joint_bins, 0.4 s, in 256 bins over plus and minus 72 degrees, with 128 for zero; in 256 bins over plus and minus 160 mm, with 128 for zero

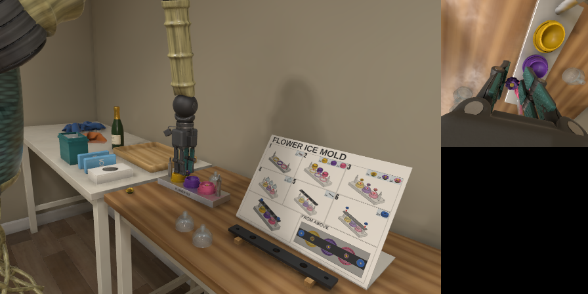R joints 129 -1 1 116 -2 -12 -74, 641 -204 115, 1 0 -100, 98 -21 1, 29. Torso joints 824. Base. Camera -172 -769 451, 86 44 -25, 47 -88 6

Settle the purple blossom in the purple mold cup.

125 126 129 116 132 119 126 64 128 128 128 128
